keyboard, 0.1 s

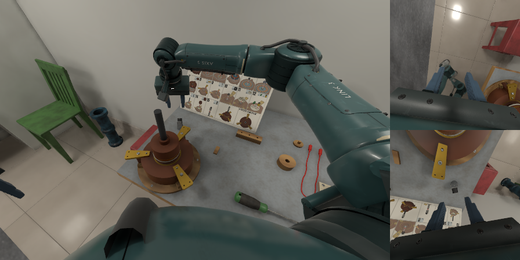R -75 341 475, 0 97 25, -100 0 -3, 43. L -408 330 101, 0 100 0, 44 0 90, 46. Base. Head -18 46. Camera 512, 0 72 70, 100 0 0

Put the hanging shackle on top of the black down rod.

R> f19 w6 k1 e1
